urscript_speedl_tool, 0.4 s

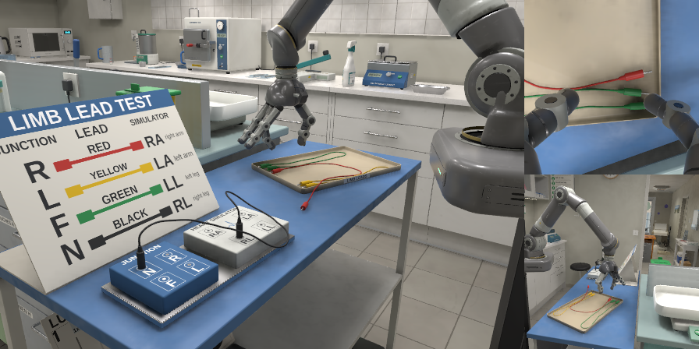R 73 312 1195, 4 100 1, -93 4 -38, 69, tips 0 -47 175, 30 125 157, 0 45 177, -30 123 159. Base. Camera 409, 0 33 94, 100 -1 0

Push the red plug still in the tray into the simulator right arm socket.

speedl(in_tool([0.000, 0.004, 0.018, 0.00, 0.00, -0.08]), a=5)
rq_move(138)
set_thumb([0.000, 0.000, 0.000])
set_index([0.000, 0.004, -0.004])
set_middle([0.000, 0.000, 0.000])
set_ring([0.000, 0.000, 0.000])
set_base([0.000, 0.000, 0.000])
